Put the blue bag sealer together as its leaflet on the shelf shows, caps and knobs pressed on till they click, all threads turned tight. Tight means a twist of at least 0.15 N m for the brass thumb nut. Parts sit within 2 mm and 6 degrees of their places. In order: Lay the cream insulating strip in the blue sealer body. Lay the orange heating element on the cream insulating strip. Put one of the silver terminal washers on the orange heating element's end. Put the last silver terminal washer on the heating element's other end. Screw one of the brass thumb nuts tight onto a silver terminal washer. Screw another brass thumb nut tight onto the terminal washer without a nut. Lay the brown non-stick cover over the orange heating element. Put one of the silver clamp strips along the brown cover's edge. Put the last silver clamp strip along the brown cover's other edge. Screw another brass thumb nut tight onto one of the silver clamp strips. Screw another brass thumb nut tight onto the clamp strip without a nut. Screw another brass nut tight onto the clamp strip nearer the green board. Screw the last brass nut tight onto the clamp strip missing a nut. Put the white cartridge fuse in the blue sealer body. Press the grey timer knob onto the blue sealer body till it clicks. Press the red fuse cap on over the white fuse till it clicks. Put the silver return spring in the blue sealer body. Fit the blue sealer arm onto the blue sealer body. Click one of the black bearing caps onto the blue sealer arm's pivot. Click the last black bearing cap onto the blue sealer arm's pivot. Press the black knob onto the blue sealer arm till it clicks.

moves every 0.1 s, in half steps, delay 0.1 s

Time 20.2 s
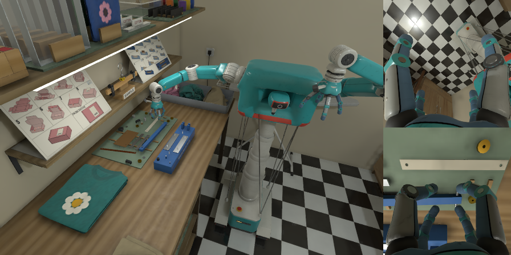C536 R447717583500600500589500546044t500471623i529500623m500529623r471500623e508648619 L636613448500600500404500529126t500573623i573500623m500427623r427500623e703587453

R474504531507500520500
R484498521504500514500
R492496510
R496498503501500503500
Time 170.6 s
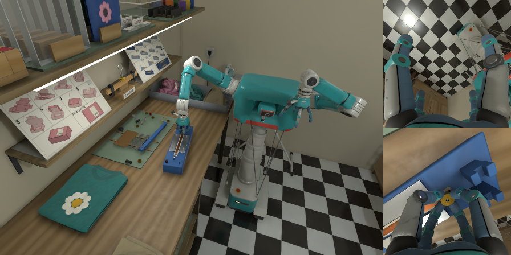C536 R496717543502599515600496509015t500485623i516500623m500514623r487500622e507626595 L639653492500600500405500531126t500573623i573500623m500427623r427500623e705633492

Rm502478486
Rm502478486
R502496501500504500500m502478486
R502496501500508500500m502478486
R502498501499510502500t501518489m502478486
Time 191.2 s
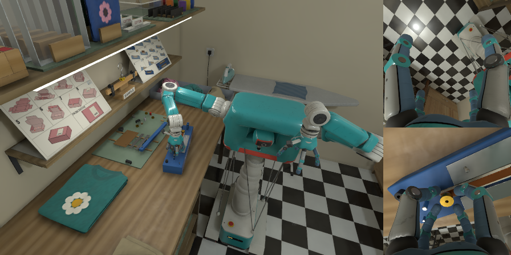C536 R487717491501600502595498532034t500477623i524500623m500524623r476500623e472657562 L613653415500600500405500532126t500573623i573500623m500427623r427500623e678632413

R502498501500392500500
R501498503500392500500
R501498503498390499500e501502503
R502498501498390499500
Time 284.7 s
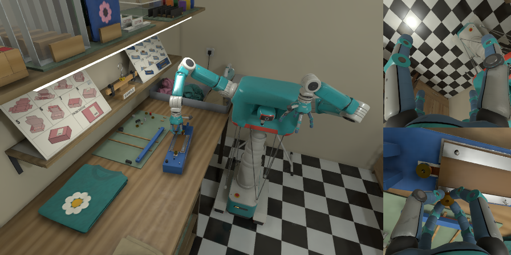C536 R485713534501600500432500427017t500485623i515500622m500515622r485500623e497631600 L635653480500600500405500530126t500573623i573500623m500427623r427500623e701632480

R503502499
R503504499
R502506501
R501506503
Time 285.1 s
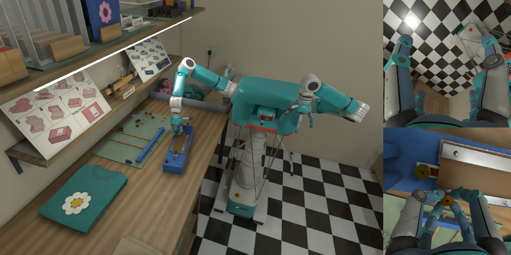C536 R486714533501600500432500427017t500485623i515500622m500515622r485500623e497631599 L635653480500600500405500530126t500573623i573500623m500427623r427500623e701632480

R499506502
R500506500
R502506501
Rt500512494m500484492r517499491
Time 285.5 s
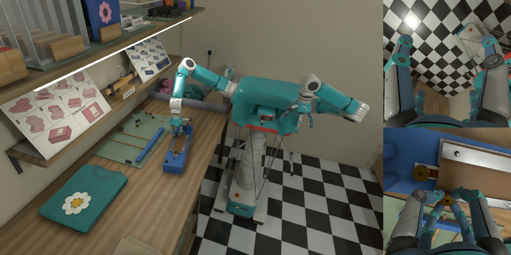C536 R486716533501600500432500427017t500485623i515500622m500515622r485500623e497631598 L635653480500600500405500530126t500573623i573500623m500427623r427500623e701632480

R500496500t500514493i481499490m500481490r520499489
hold
hold
Rt500514492
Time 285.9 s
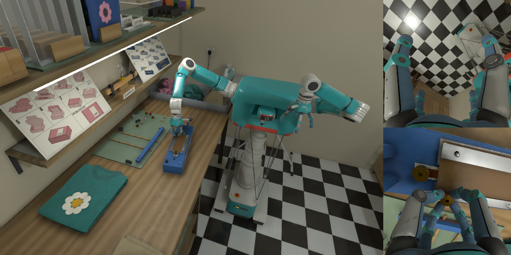C536 R486716533501600500432500427016t500485623i515500622m500515622r485500623e498631598 L635653480500600500405500530126t500573623i573500623m500427623r427500623e701632480

hold
hold
R502498501499526502500t500516491i478499487m500478487r523499486
R502498501499556502500
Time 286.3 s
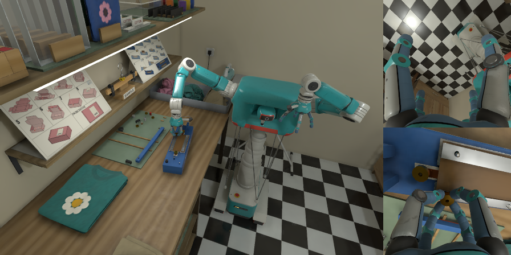C536 R486716533501600500432500427016t500485623i515500623m500515622r485500623e498631598 L635653480500600500405500530126t500573623i573500623m500427623r427500623e701632480

R500498500500582500500
R500498500501600498500t500513492i481499489m500481489r520499488
R500498500500608500500t500512493i484499491m500484491r518499490
R500498500500608500500t500513493i481499490m500481490r520499489
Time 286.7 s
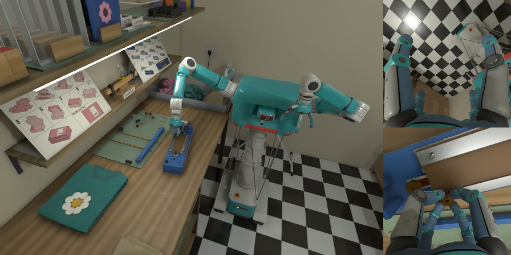C536 R486716533500600500403500476016t500485623i515500622m500515622r485500623e499629596 L635653480500600500405500530126t500573623i573500623m500427623r427500623e701632480

R500498500500608500500t500514492i480499489m500480489r521499488
R500498500500610500500t500516491i478499487m500478487r523499486
R500498500500610500500i478499487r523499486e509488487
R500498500500610500500i478499487r523499486e503498495
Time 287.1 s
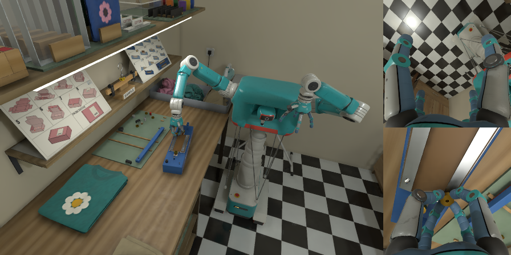C536 R486716533500600501411500546016t500485622i515500623m500515622r485500623e502624592 L635653480500600500405500530126t500573623i573500623m500427623r427500623e701632480

R500498500500610500500i478499487r523499486e500500496
R500498500500608500500e500500496
R500498500500608500500t500513493i481499490m500481490r520499489e499500497
R500498500500610500500t500511494i484499491m500483491r518499490e501500498
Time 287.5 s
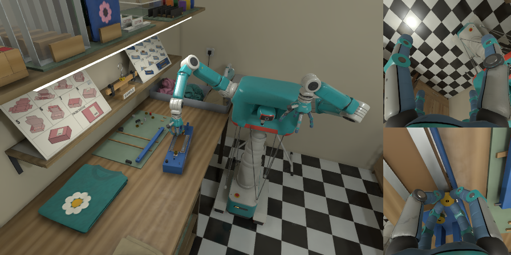C536 R486716533501600501484499599016t500486622i515500622m500515622r485500623e502624592 L635653480500600500405500530126t500573623i573500623m500427623r427500623e701632480

R500498500500610500500i485499492m500484491r516499491e501502498
R500498500502610501500i483499491m500483491r518499491e500502500
R502498501500610500500t500513493i481499489m500481489r520499489e498500499
R501498503500610500500t500515492i479499488m500478487r522499487e500500500
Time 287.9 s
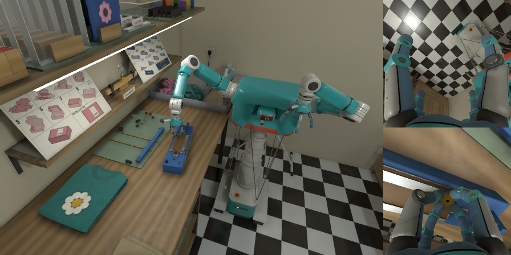C536 R486716533501600502562498578016t500485622i515500623m500515623r485500623e502624591 L635653480500600500405500530126t500573623i573500623m500427623r427500623e701633480

R502498501500608500500t500516491i477499486m500478486r523499486e500500500
R502498501500608500500t500511494i484499491m500484491r516499491e500500500
R502498501500610500500i484499492m500485492e500500500
R502498501500610500500t500513493i482499490m500482490r518499490e500500500
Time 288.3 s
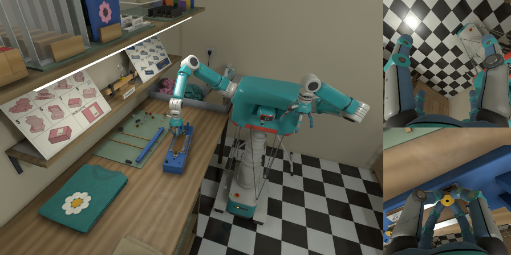C536 R486716533501600501600499508016t500485622i515500623m500515622r486500623e502624592 L635653480500600500405500530126t500573623i573500623m500427623r427500623e701632480

R502498501500610500500t500515492i480499488m500480488r521499488e501498498
R502498501500610500500t500516491i477499486m500478487r523499486e501498498
R502498501501610498500r523499486e501500498
R502498501500606500500t500512494i483499491m500483491r518499491e505496496
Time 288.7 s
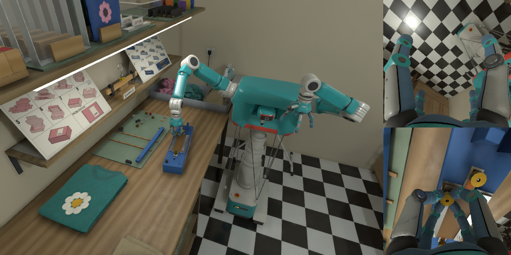C536 R485716533501600500573499431016t500485622i515500623m500515622r486500623e503623592 L635653480500600500405500530126t500573623i573500623m500427623r427500623e701632480

R502498501500590500500t500504498i494500497m500494497r506500497
R502498501500564500500t500499500i501500500m500501500r499500500
R502498501500510500500t500498500i502500500m500502500r498500500
R502498501500458500500t500497500i503500500m500503500r497500500
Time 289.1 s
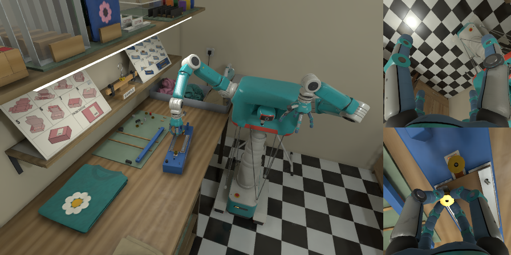C536 R485716533501600500515500401018t500484623i516500623m500516623r484500623e505621590 L635653480500600500405500530126t500573623i573500623m500427623r427500623e701632480

R501498503498422499500t500496500i504500500m500504500r497500500
R499498502500402500500t500494500i506500500m500506500r493500499
R499498502500392500500t500496500
R500496500500390500500r496500500
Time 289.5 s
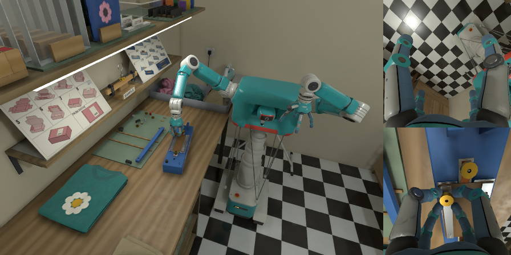C536 R486716533501600500561499421027t500479623i520500623m500520622r480500623e502625593 L635653480500600500405500530126t500573623i573500623m500427623r427500623e701632480

R499496502500390500500t500499500m500502500e485522515
R501498503500392500500
R501498503500392500500m500501500
R500496500500390500500m500501501
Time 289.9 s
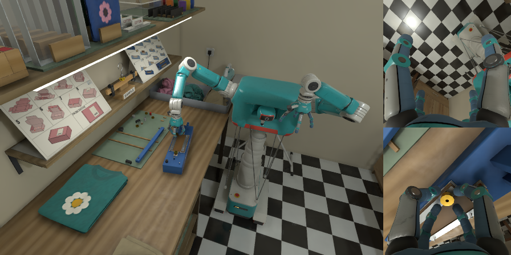C536 R486716533502600501600498492033t500477623i523500623m500523622r476500623e499629596 L635653480500600500405500530126t500573623i573500623m500427623r427500623e701632480

R500498500500390500500
R501498503498390499500
R501498503498390499500
R500496500500390500500e493512508
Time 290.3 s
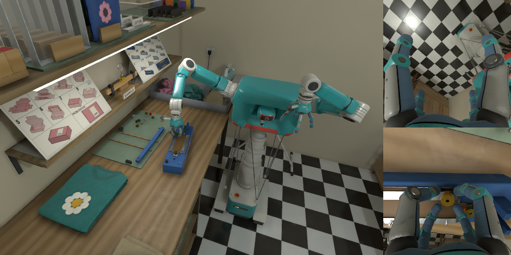C536 R486716533501600502573498569034t500476623i523500623m500524623r476500623e498631597 L635653480500600500405500530126t500573623i573500623m500427623r427500623e701632480

R500496500500392500500
R499498502500392500500
R501498503500390500500
R501498503500390500500
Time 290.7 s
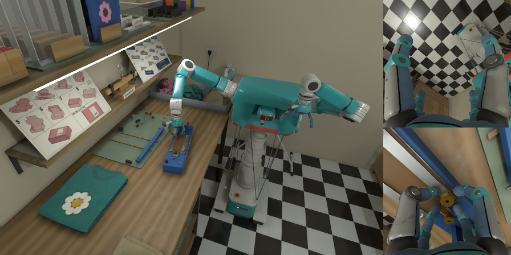C536 R485716533500600502499498600034t500476623i523500623m500524623r476500623e496633598 L635653480500600500405500530126t500573623i573500623m500427623r427500623e701632480

R501498503498390499500
R502498501498390499500
R502496501500390500500
R500496500500390500500
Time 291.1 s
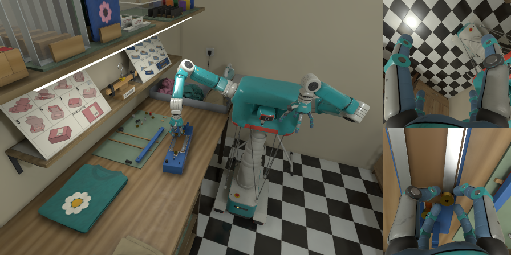C536 R486716533500600501425499566034t500476623i523500623m500524623r476500623e496634599 L635653480500600500405500530126t500573623i573500623m500427623r427500623e701632480

R499498502500390500500
R499498502500392500500
R501498503500392500500
R502498501498390499500
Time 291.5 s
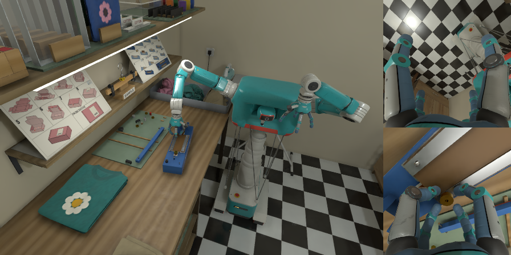C536 R486716533500600501401500489034t500476623i523500623m500524623r476500623e496635600 L635653480500600500405500530126t500573623i573500623m500427623r427500623e701632480

R502498501498390499500
R500496500500394500500t500504500i497500500m500495500r504500500
R499496502500410500500t500505500i496500500r505500500
R501498503500432500500m500494500r505500500
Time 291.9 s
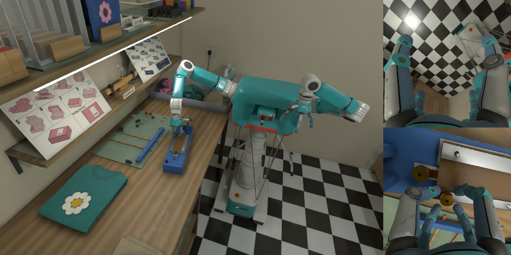C536 R486716533501600500440500420033t500477623i523500623m500523623r477500623e495636600 L635653480500600500405500530126t500573623i573500623m500427623r427500623e701632480

R501498503500462500500t500505500i496500500m500494500r505500500
Rt500505500i496500500m500494500r505500500
Rt500505500i496500500m500494499r505500500
Rt500503500i496500500m500498499r505500500
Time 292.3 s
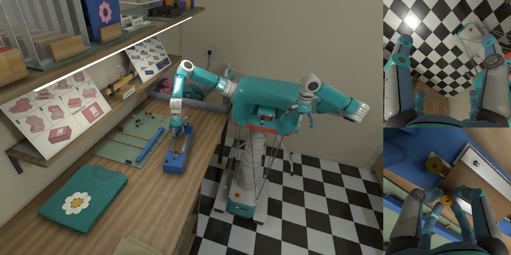C536 R486716533501600500469500405021t500483623i519500623m500517624r482500623e495636600 L635653480500600500405500530126t500573623i573500623m500427623r427500623e701632480

R500498500500504500500t500500499i496500500m500499499r501500499
R500498500500526500500t500504498i496500498m500493497r506500497
R501498503500554500500t500511495i487500493m500483492r515500492
R501498503500580500500t500517491i479500487m500476486r523500486
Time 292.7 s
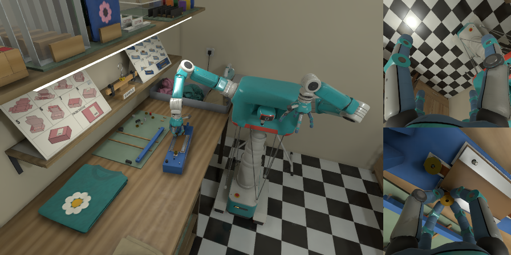C536 R486716533501600500461500408019t500484623i516500623m500516623r484500623e495635600 L635653480500600500405500530126t500573623i573500623m500427623r427500623e701632480

R501496503500600500500t500518490i477500486m500475485r524500485
R501496503500608500500t500517490
R500496500500610500500r523500486
R500496500500610500500
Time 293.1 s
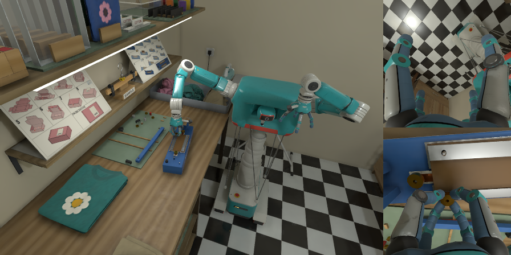C536 R486716533500600500411500455015t500486623i515500622m500514623r486500623e496634600 L635653480500600500405500530126t500573623i573500623m500427623r427500623e701632480

R500496500500608500500
R500496500500608500500
R500496500500610500500
R500496500499610502500e502496496
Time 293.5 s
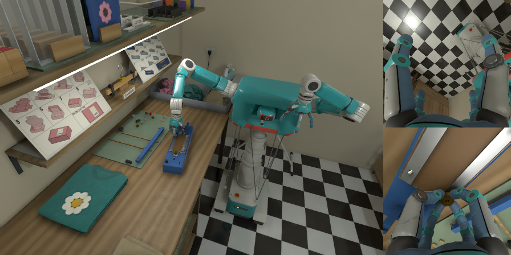C536 R486716533500600501403500525015t500486623i515500622m500514623r486500623e497632598 L635653480500600500405500530126t500573623i573500623m500427623r427500623e701632480

R500496500499610502500
R499496502500610500500
R499496502500610500500
R500496500500610500500
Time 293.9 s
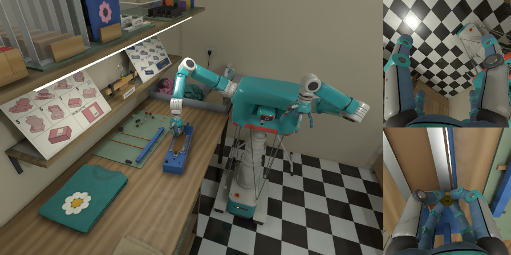C536 R486716533500600501463499593015t500486623i515500622m500514623r486500623e498630597 L635653480500600500405500530126t500573623i573500623m500427623r427500623e701632480

R500496500500610500500
R499496502500608500500
R499496502500608500500
R502496501502610501500
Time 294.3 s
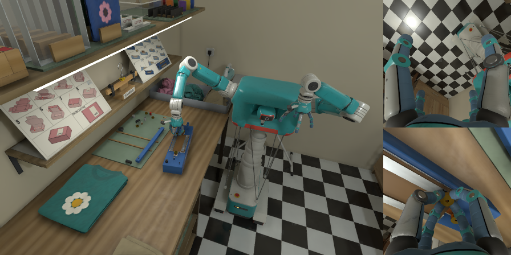C536 R486716533501600501534499594015t500486623i515500622m500514623r486500623e500627594 L635653480500600500405500530126t500573623i573500623m500427623r427500623e701632480

R501496503502610501500e509490489
R499496502500610500500e501498498
R501496503500610500500e500498500
R501496503500610500500e499500502
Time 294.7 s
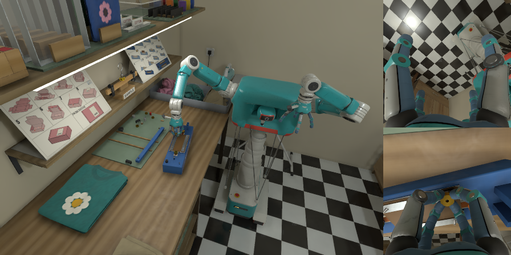C536 R486716533501600501596498528015t500486623i515500622m500514623r486500623e502624592 L635653480500600500405500530126t500573623i573500623m500427623r427500623e701632480

R501496503500610500500e502500501
R501496503500610500500e503498499
R502496501500608500500e499502502
R502496501500608500500
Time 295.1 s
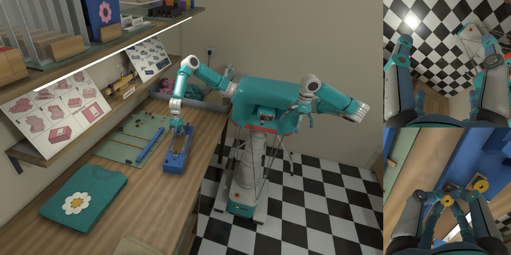C536 R485716533502600500585499448015t500486623i515500622m500514623r486500623e503624592 L635653480500600500405500530126t500573623i573500623m500427623r427500623e701632480

R502496501500606500500t500513493i483500490m500481489r518500490e513484484
R502496501500590500500t500504498i494500497m500493497r506500497
R502496501500564500500t500499500i501500500m500501500r499500500
R502496501500512500500t500498500i502500500m500502500r498500500
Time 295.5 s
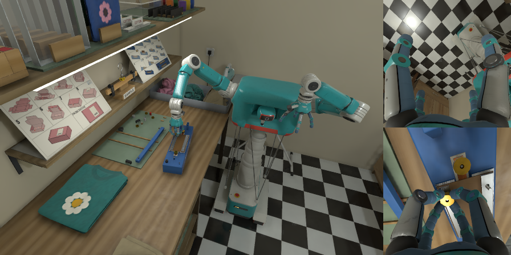C536 R485716533501600500526500403016t500485623i515500622m500514623r486500623e505621589 L635653480500600500405500530126t500573623i573500623m500427623r427500623e701632480

R502498501500460500500t500497500i503500500m500503500r497500500
R501498503501422498500t500497500i504500500m500504500r497500500
R499498502500400500500t500493500i506500501m500507500r493500500
R499498502500392500500t500495500
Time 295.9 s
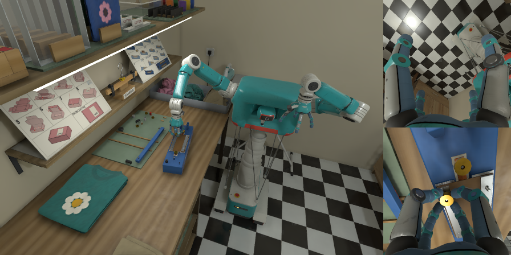C536 R486716533502600500545500411023t500481623i518500623m500518623r482500623e504622590 L635653480500600500405500530126t500573623i573500623m500427623r427500623e701632480

R501498503500390500500
R499496502500392500500i502500500r498500500
R499496502500392500500e484524516
R501498503500390500500
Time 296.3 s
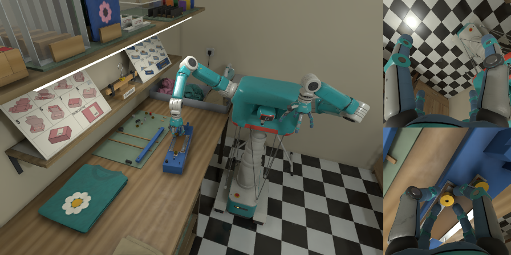C536 R486716533502600501593499463033t500477623i522500623m500523623r476500623e500627594 L635653480500600500405500530126t500573623i573500623m500427623r427500623e701632480

R501498503498390499500
R502496501498390499500
R500496500500390500500
R500498500499390502500
